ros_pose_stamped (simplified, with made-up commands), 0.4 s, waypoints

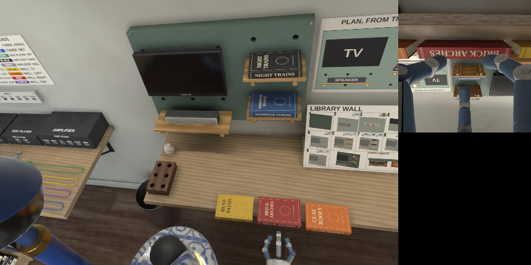R 274 -324 18, 100 1 0, -1 87 49, 56, tips 0 -36 146, 31 18 147, -31 18 147. Base. Camera -195 -310 1186, 63 27 -73, 20 -96 -18
pose: {position: {x: 0.2744, y: -0.3238, z: 0.0183}, orientation: {x: 0.175, y: 0.685, z: 0.184, w: 0.682}}
gripper: {position: 0.0559}
thumb: {thumb_x: 0.0000, thumb_y: -0.0360, thumb_z: 0.1460}
index: {index_x: 0.0311, index_y: 0.0182, index_z: 0.1470}
middle: {middle_x: -0.0311, middle_y: 0.0179, middle_z: 0.1465}
base: {forward: 0.0000, left: 0.0000, turn_left: 0.000}

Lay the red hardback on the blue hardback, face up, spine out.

pose: {position: {x: 0.3472, y: -0.3226, z: 0.0060}, orientation: {x: 0.172, y: 0.686, z: 0.187, w: 0.682}}
gripper: {position: 0.0563}
thumb: {thumb_x: 0.0000, thumb_y: -0.0368, thumb_z: 0.1463}
index: {index_x: 0.0314, index_y: 0.0184, index_z: 0.1468}
middle: {middle_x: -0.0313, middle_y: 0.0181, middle_z: 0.1466}
